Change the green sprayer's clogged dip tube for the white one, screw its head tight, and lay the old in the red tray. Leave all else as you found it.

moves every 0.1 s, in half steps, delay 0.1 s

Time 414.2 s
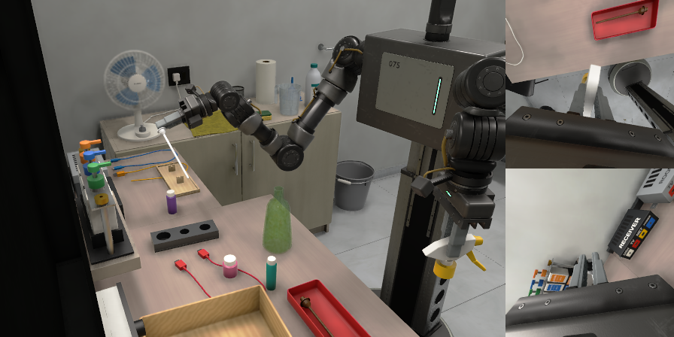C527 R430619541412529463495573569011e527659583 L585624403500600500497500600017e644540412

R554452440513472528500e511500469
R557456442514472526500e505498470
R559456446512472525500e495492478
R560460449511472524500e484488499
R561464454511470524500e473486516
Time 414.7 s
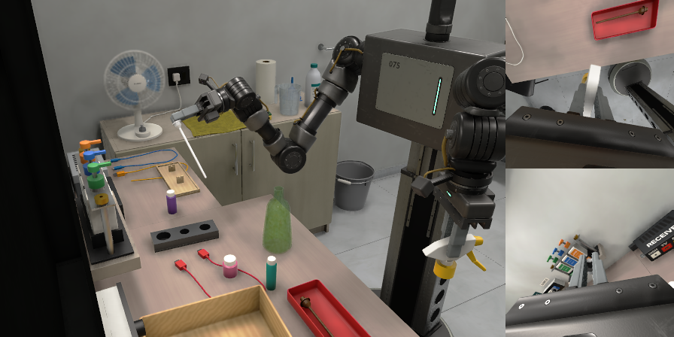C527 R445607526418515445462559571011e528659578 L585624403500600500497500600017e644540412

R563466458512470522500e465482527
R567468460512468522500e461480534
R570470462509468523500e464476536
R572472466509468523500e465480535
R573472469509468523500e460476546
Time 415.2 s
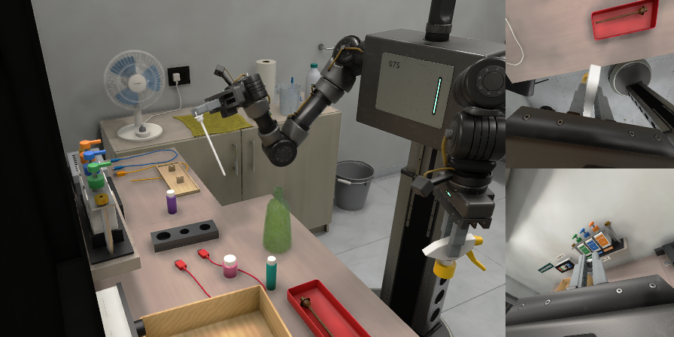C527 R463598515434505425433541562011e521655583 L585624403500600500497500600017e644540412

R574474472509466523500e459472555
R574478474508466520500e465472546
R576478478506466520500e470474538
R580478481506466520500e469472544
R580480483506466520500e472472539
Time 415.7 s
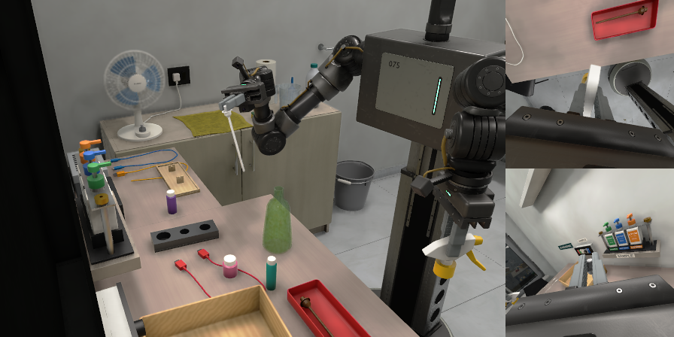C527 R482592508457500410412522542011e512649594 L585624403500600500497500600017e644540412

R583482487506466520500
R585486487505464522500
R586488482504466519500
R582500466502474516500
R575514451501482510500e511512457
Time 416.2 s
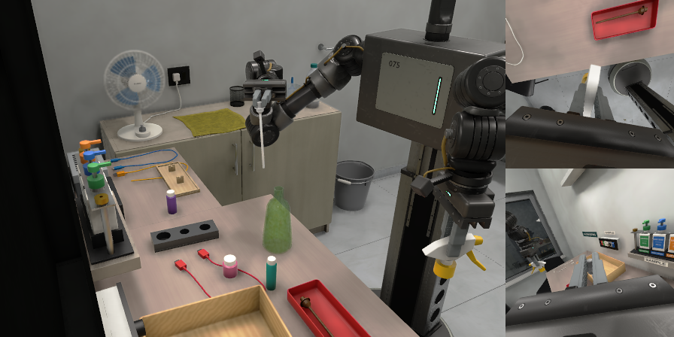C527 R504588503485500401401503515011e507643599 L585624403500600500497500600017e644540412

R558518452e512512467
R536516464e513508477
R515508484500500500500e509506487
hold
R499500502
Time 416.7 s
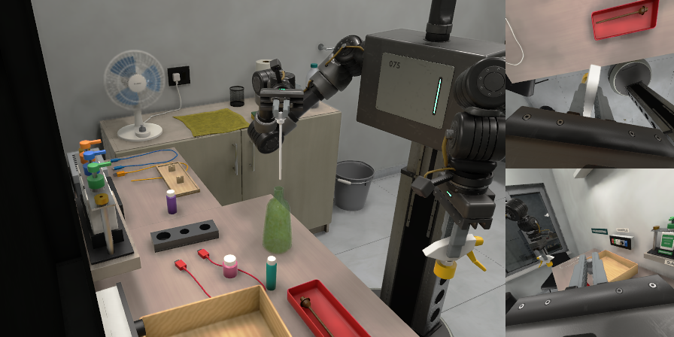C527 R515592494491500400400500509011e509646591 L585624403500600500497500600017e644540412

hold
hold
R500514500499500502500
R502528501495500504500
R502544501
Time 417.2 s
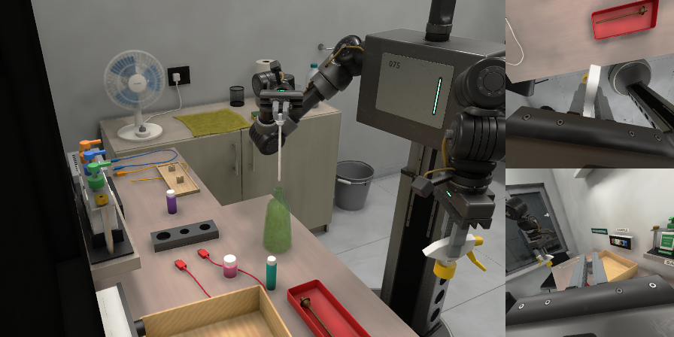C527 R515594494491499400400499509011e511647591 L585624403500600500497500600017e644540412

R501554503
R500572500
R500588500
R500604500
R500610500e616556524
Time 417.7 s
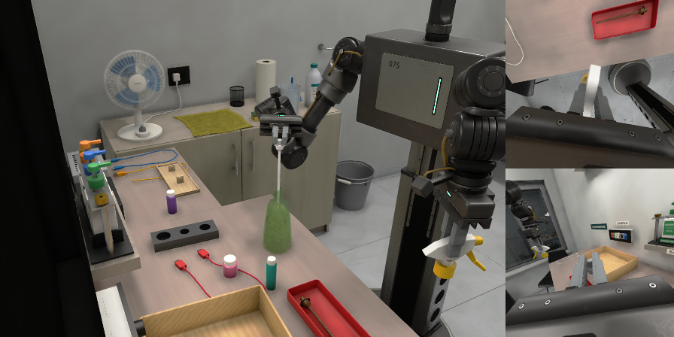C527 R515612494491497400400499509011e531663595 L585624403500600500497500600017e644540412

R502604501e604542520
R502594501e583528519
R500570500
R498550499
R500534500
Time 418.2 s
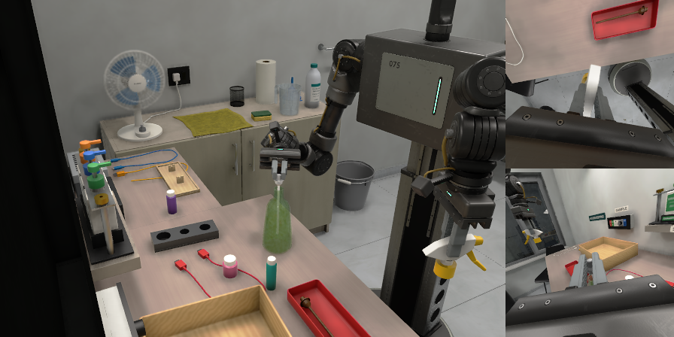C527 R515635494491497400400499509011e554673601 L585624403500600500497500600017e644540412

R502526501500500500500
R500516500
R500508500500500500534
hold
hold
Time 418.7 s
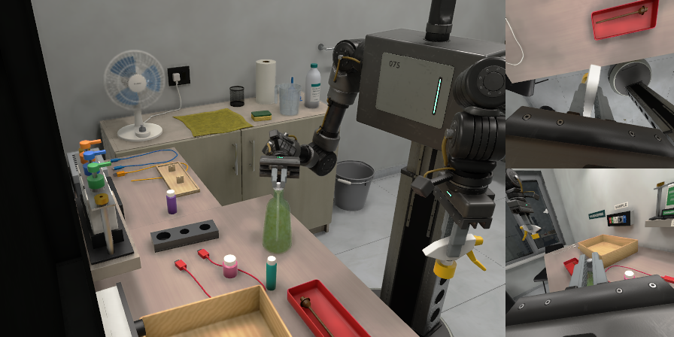C527 R515640494491497400400499509018e558674602 L585624403500600500497500600017e644540412

hold
hold
hold
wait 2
R500510500500502500538 L491500513
R500522500501506498500 L480500527
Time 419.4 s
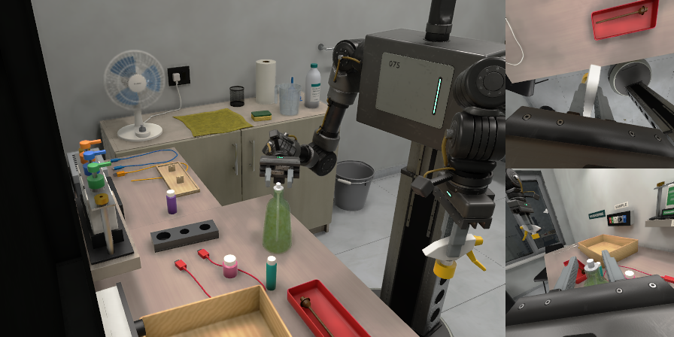C527 R515640494491497400400498509045e558674602 L585624403500600500497500600017e644540412

R500528500504508498500 L463500550
R498528499504508498500 L449498567500498500500
R497528501503506499500 L438498579e441490521
R499524502501506498500 L435500584e432488527
R500514500 L434500586500498500500
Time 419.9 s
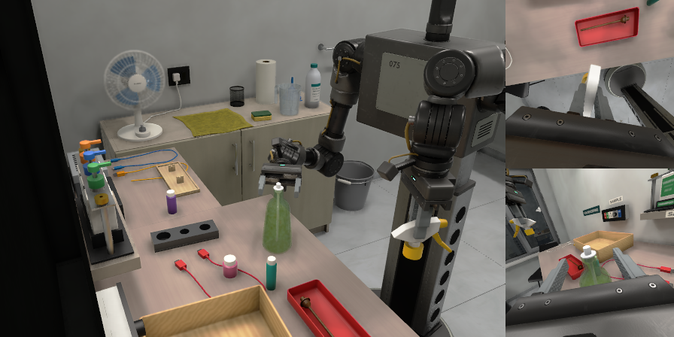C527 R515647494485499401401499515083e564675602 L573624419500600500496500600017e635539415

L435500589
L434500586
L434500586502498501500
R499500502 L434498586e428496548
L436498587e426494554
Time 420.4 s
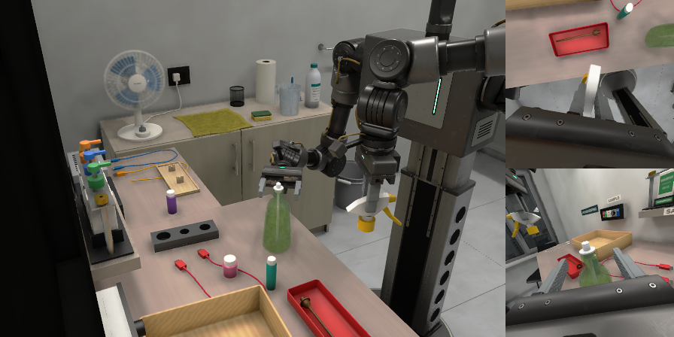C527 R515649494484500401401500516083e567675601 L556624441500600500494500600017e615538424

L433498588e426498559
L434500586500498500500e429504561
L434500586e430506567
L434500586e434506572
L433500588502498501500e436508575
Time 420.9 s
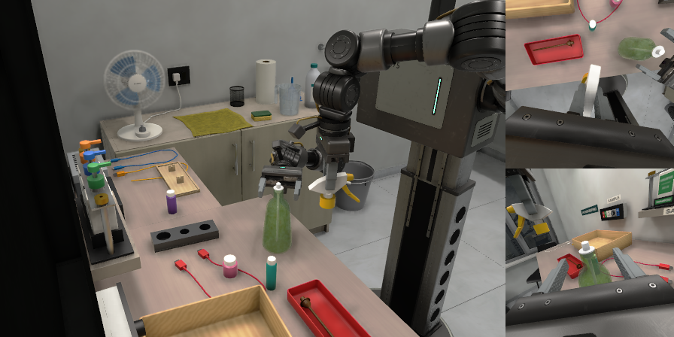C527 R515649494484500401401500516083e566675602 L539623464501600500493500600017e596538440

L436500587e440508580
L434498586499498502500
L435500584
L440500580
L445502574502498501500
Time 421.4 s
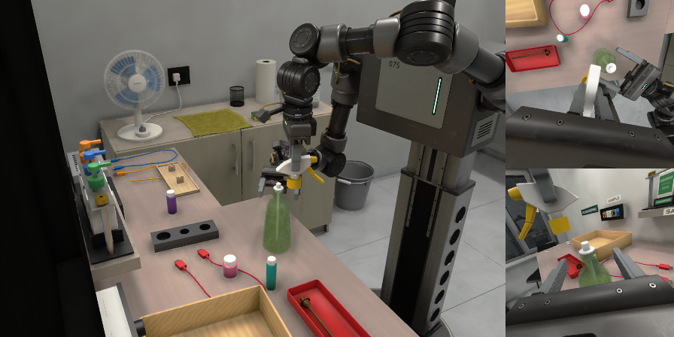C527 R515649494484500401401500516083e566675602 L522624487500600500492500600017e580540462

L462512551
L481524526
L493528507
L498524499
L501514498
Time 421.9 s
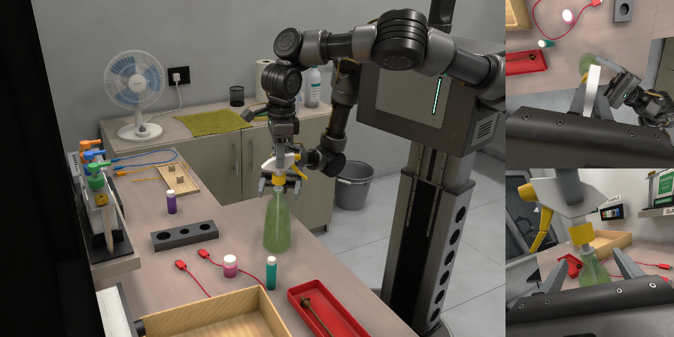C527 R515649494484500401401500516083e566675602 L515628496500600501491499600017e574546476

hold
hold
hold
hold
hold
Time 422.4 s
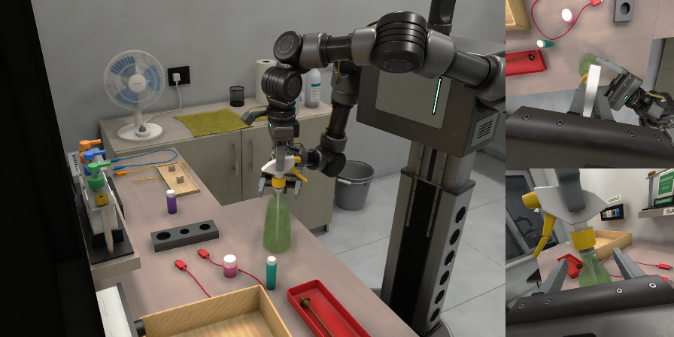C527 R515649494484500401401500516083e566675602 L515629496500600501491499600017e573547475

R499510497506502499500 L500500500
R499522497511502498500 L500502500
R501540496519504496500e502500494 L501504498
R499556494527504496500e500500493 L501504498
R500564493529504495500 L501504498
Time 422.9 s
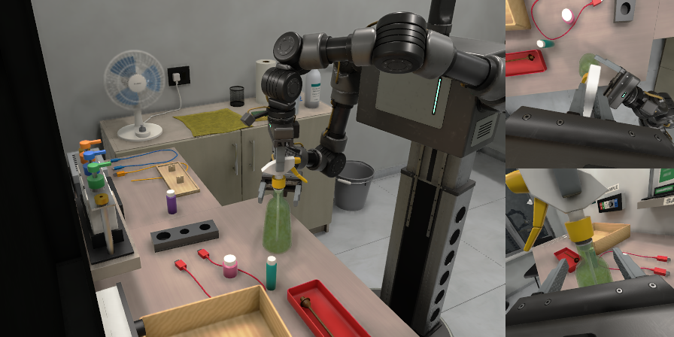C527 R515655493482510402402500518083e566675601 L515630496500600501491499600017e573548475

R499562494529506495497 L500504500
R499550497525504495500 L500506500
R499532497517502497500 L500506500
R498514499508502498497 L500508500498492499500
R500504500 L500510500498484499500
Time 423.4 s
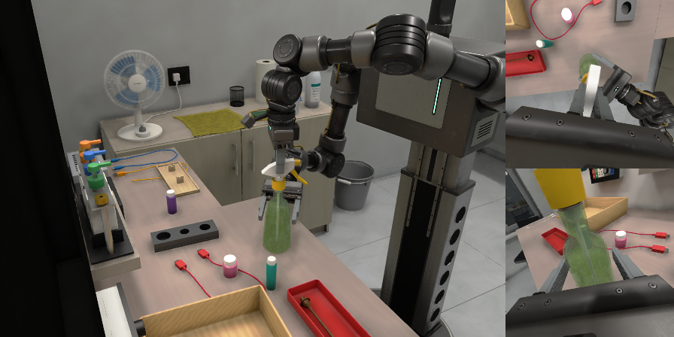C527 R514667492480530407402500521077e565675600 L515631496500600500490500600017e573548474

R502500501500500500497 L500510500500472500500
L500506500502464501500
R501500498500500500497 L500504500500460500500e501506496
L501504498500460500500
R500498500500500500497 L502502501500464500500
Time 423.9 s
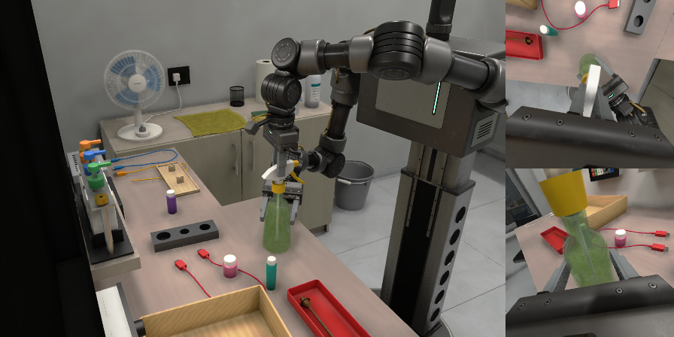C527 R514667492479530407402500522071e565675600 L515633496500600500462500593017e572551474

L500500500500470500500
L500500500500482500500
R500500500500500500497
hold
hold
L500504500
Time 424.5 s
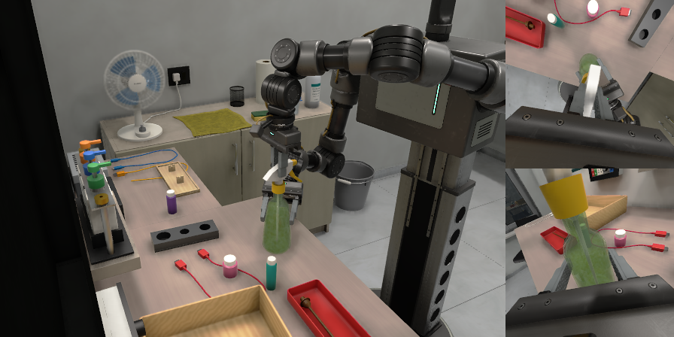C527 R514667492479531407402500522068e565675600 L515634496500600500446500584017e572553473

L500510500500504500500
R501500498500498500500 L500508500500518500500
R501498498500496500500 L502504501500538500500
R501498498500494500500 L502504501500558500500
R500498500500494500500 L502504501500576500500
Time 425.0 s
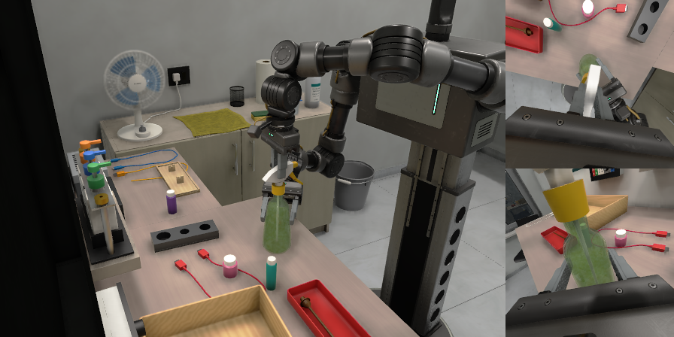C527 R514667492481531407402500520068e564675600 L515635496500600500458500591017e572553473

R500498500500494500500 L499504502500592500500e505478511
R500498500500492500500 L500504500500604500500
R502498501500490500500 L502504501500610500500
R500498500500492500500 L502504501500610500500
R501498498500492500500 L500504500500610500500
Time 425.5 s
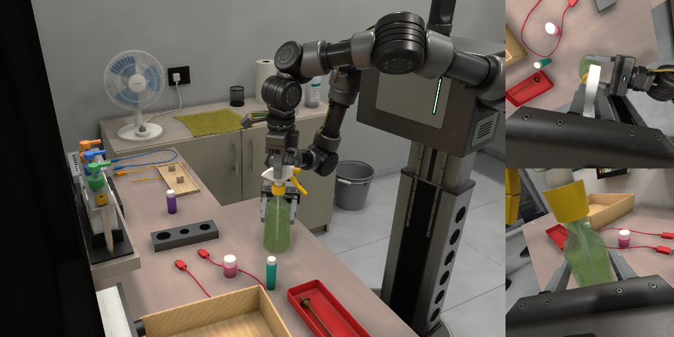C527 R515667492487531406401500514068e559674601 L515635496500600500538500593017e573547475

R501498498500492500500 L502504501500612500500
R502498501500490500500 L502504501500610500500e500494507
R502498501500490500500 L502504501500610500500e497504501
R500498500500492500500 L500504500500610500500e498508496
R501498498500492500500 L500504500500610500500e498504499
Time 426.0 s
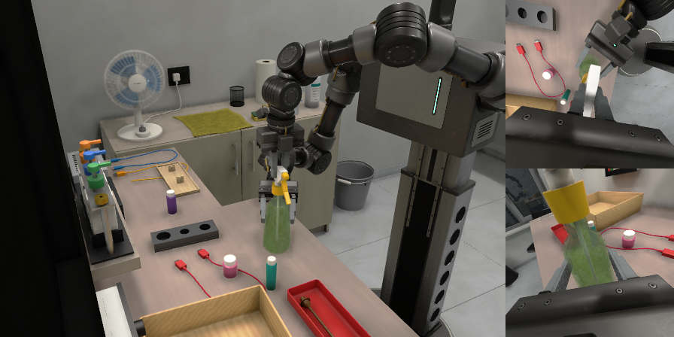C527 R515667492495531405400500506068e553672602 L515635496500600500598500521017e574544477

R501498498500492500500 L502504501500610500500e499500502
R502498501500492500500 L502504501500612500500e500502500
R502498501500492500500 L502504501500610500500e498504499
R500498500500490500500 L500504500500610500500e499504497
R501498498499490502500 L500504500500610500500e498502499
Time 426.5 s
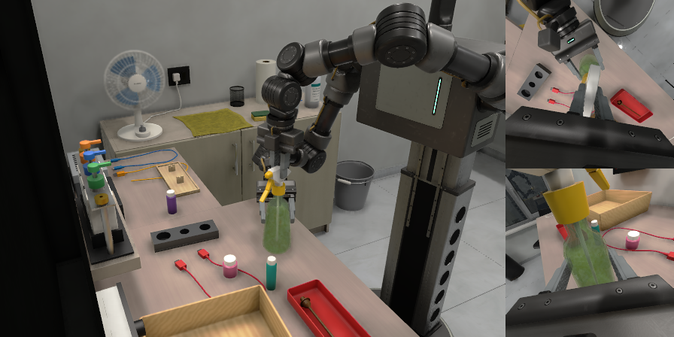C527 R515667492502531405400500498068e548671603 L515635496500600500571500430017e574544477

R503498499498492499500 L500504500500610500500e500500500
R503498499500492500500 L500504500500610500500e500502500
R502498501500492500500 L500504500500610500500e499504497
R500498500500490500500 L500504500502610501500e501502496
R500498500500490500500 L500504500500608500500e499502497
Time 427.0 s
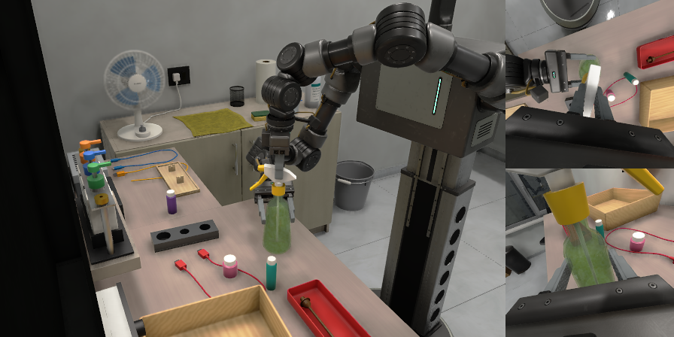C527 R515667492509531405400500490068e543669603 L515635496500600500481500402017e574544478

R500498500500492500500 L500504500500610500500e499504497
R500498500498492499500 L500504500500610500500e499502497
R503498499498492499500 L500504500500610500500e501502498
R502498501500492500500 L500504500502612501500e499502497
R502498501500492500500 L500504500502612501500e499504494
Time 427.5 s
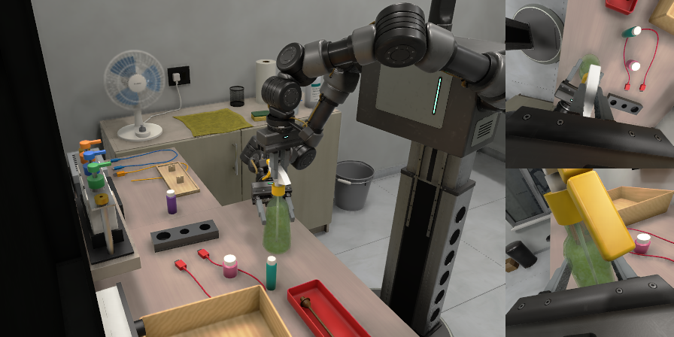C527 R516667492517531406402500482067e539667602 L515635496500600499408500460017e574544478

R501498498500490500500 L500504500500608500500
R501498498498490499500 L500504500500602500500
L501504503500590500500e502492508
R502498501500496500500 L501504503500558500500
R500498500
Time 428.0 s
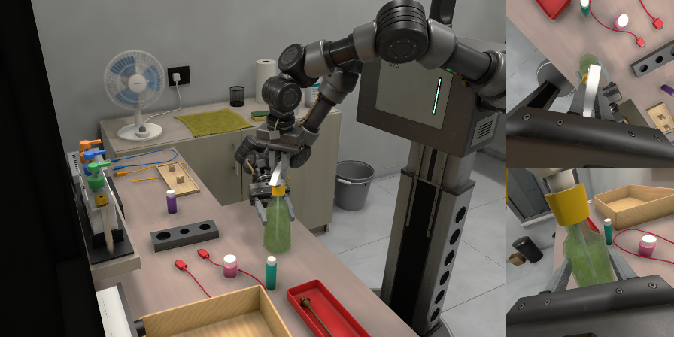C527 R516667492524531408403500475068e535665601 L515635496500600500413500549017e574542479

hold
hold
L500504500502502501527
hold
hold
